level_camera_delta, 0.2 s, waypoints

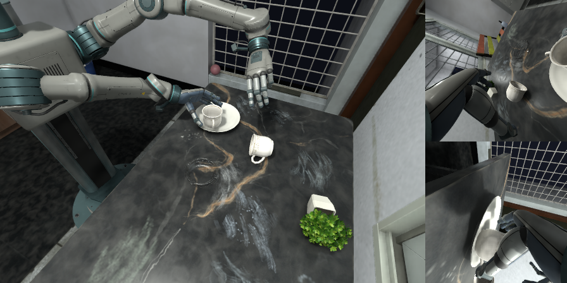R -7 502 598, 71 52 -47, 54 3 84, 93, tips 18 -12 122, 21 107 118, 4 105 123, -13 105 119, -28 102 98. L 159 379 547, 36 89 -27, 35 14 93, 93, tips 19 12 121, 24 -127 106, 4 -104 123, -12 -98 120, -18 -36 95. Camera 546, 1 74 67, 100 -1 0

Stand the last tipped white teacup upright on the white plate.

R480477512500500500500t500500500i500499500m499500500r500500500 L498508486499500500500t500500500i500500500m500499500r500499500l501503496
